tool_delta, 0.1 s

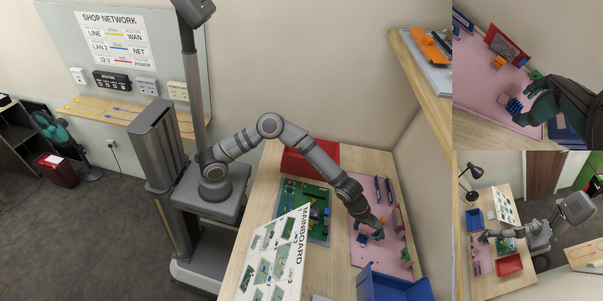R 466 782 385, 3 100 -1, 85 -3 -53, 42, tips 13 12 104, 20 67 105, 5 67 105. Base. Camera 839, -2 69 72, 100 3 0

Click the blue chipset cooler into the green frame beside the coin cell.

R498508510503499514501t500500500i500500500m500500500
